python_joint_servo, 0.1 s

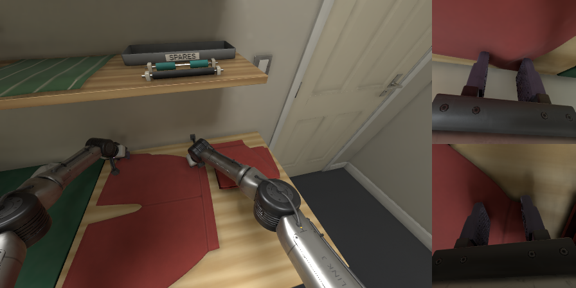R joints 77 -8 -88 40 70 -59 21, 699 102 22, 37 21 -91, 50 -87 0, 45. L joints 81 40 -100 40 91 -47 14, 737 495 22, 46 8 -88, -18 98 0, 40. Torso joints 335. Base. Head 0 45. Camera 242 0 607, 71 0 -71, 0 -100 0
right.servo_j([1.340, -0.134, -1.543, 0.696, 1.222, -1.024, 0.367])
right.gripper.move(0.045)
left.servo_j([1.411, 0.696, -1.743, 0.705, 1.588, -0.820, 0.239])
left.gripper.move(0.040)
torso.move(0.335)
base.move(0.000, 0.000, 0.000)
head.move(0.001, 0.784)

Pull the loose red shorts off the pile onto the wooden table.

right.servo_j([1.340, -0.133, -1.544, 0.705, 1.218, -1.026, 0.377])
right.gripper.move(0.035)
left.servo_j([1.412, 0.694, -1.745, 0.711, 1.582, -0.821, 0.249])
left.gripper.move(0.035)
